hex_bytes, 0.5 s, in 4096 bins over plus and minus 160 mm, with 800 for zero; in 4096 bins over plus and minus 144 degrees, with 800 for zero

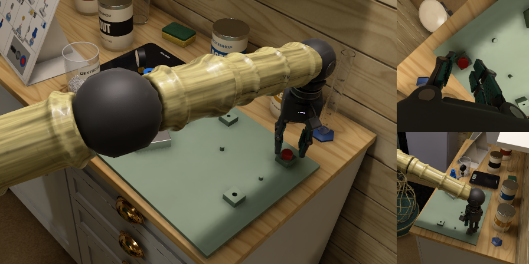R 262 755 799, 0 100 0, -99 0 13, 43. Camera 827, 4 68 74, 100 -6 0

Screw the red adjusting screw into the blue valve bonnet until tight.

7F580A8F38008008009E9
